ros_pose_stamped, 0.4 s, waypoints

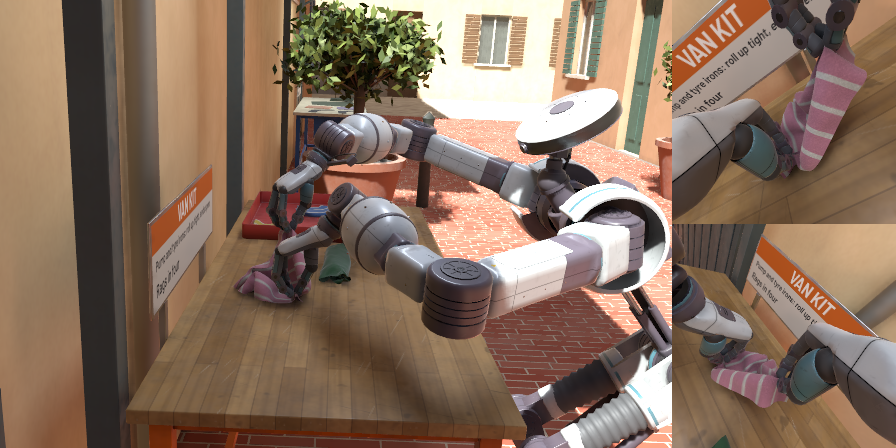R 819 -61 1006, 7 4 -100, 86 50 8, 0, tips 22 52 150, 30 69 153, 6 69 152. L 796 80 887, 5 1 -100, -100 0 -5, 0, tips 22 -48 152, 30 -67 154, 6 -66 154. Base. Camera 708 1617 1459, 0 -97 -26, -100 -1 4
right_pose: {position: {x: 0.8189, y: -0.0612, z: 1.0062}, orientation: {x: 0.497, y: 0.867, z: 0.036, w: 0.021}}
right_gripper: {position: 0.0000}
right_thumb: {thumb_x: 0.0221, thumb_y: 0.0521, thumb_z: 0.1503}
right_index: {index_x: 0.0299, index_y: 0.0692, index_z: 0.1534}
right_middle: {middle_x: 0.0057, middle_y: 0.0695, middle_z: 0.1520}
left_pose: {position: {x: 0.7959, y: 0.0805, z: 0.8874}, orientation: {x: -0.707, y: 0.706, z: -0.014, w: 0.022}}
left_gripper: {position: 0.0000}
left_thumb: {thumb_x: 0.0221, thumb_y: -0.0477, thumb_z: 0.1523}
left_index: {index_x: 0.0304, index_y: -0.0672, index_z: 0.1544}
left_middle: {middle_x: 0.0057, middle_y: -0.0662, middle_z: 0.1536}
base: {forward: 0.0000, left: 0.0000, turn_left: 0.000}

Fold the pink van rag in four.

right_pose: {position: {x: 0.8189, y: -0.0612, z: 1.0061}, orientation: {x: 0.497, y: 0.867, z: 0.036, w: 0.021}}
right_gripper: {position: 0.0005}
right_thumb: {thumb_x: 0.0231, thumb_y: 0.0603, thumb_z: 0.1473}
right_index: {index_x: 0.0295, index_y: 0.0610, index_z: 0.1504}
right_middle: {middle_x: 0.0057, middle_y: 0.0689, middle_z: 0.1517}
left_pose: {position: {x: 0.7960, y: 0.0892, z: 0.9095}, orientation: {x: -0.707, y: 0.707, z: -0.008, w: 0.014}}
left_thumb: {thumb_x: 0.0236, thumb_y: -0.0625, thumb_z: 0.1471}
left_index: {index_x: 0.0293, index_y: -0.0552, index_z: 0.1504}
left_middle: {middle_x: 0.0059, middle_y: -0.0626, middle_z: 0.1519}
base: {forward: 0.0000, left: -0.0001, turn_left: 0.000}
